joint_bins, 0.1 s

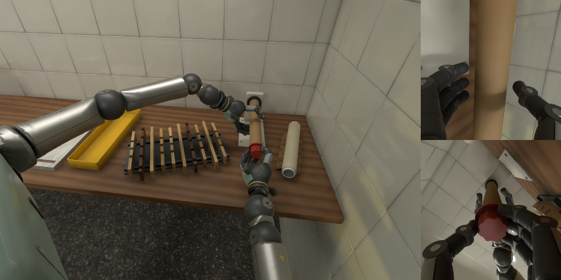R joints 51 43 -65 101 5 -12 -76, 728 -48 121, 79 62 -1, -42 53 -73, 34, tips 0 -24 145, 23 19 146, 0 28 147, -23 20 146. L joints 88 21 -79 48 -43 3 -111, 876 77 122, 64 -50 -58, 37 -47 80, 63, tips 0 41 145, 23 -39 147, 0 -39 147, -23 -39 147. Torso joints 624. Base. Camera 206 -361 630, 55 57 -61, 72 -69 0

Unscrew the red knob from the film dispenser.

135 130 118 128 133 128 87 38 128 129 128 128 128 128 128 128 128 128 128 128 128 128 128 128 128 128 128 128 128 128 128 128 128 128 128 128 128 128 128 128 128 128 128 128
